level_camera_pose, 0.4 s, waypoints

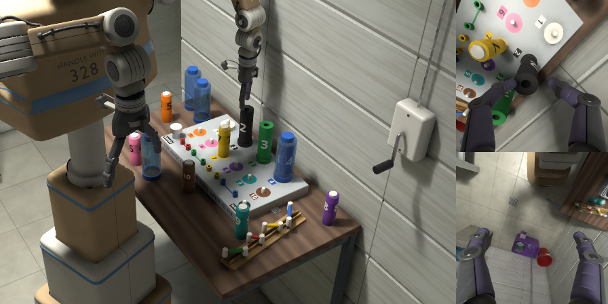R -163 864 1069, 0 100 0, 61 0 80, 126, tips 0 -74 146, 0 74 147. L 103 1207 1844, 0 100 0, 24 0 97, 48, tips 0 32 146, 0 -32 146. Base. Camera 1410, 2 61 79, 100 -4 0
R459716517500600500561500580126t500500500i500500500 L526802711500600500524500597048t500500500i500500500 B500500500

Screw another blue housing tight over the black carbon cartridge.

L512797727500600500524500597085t500518500i500481500
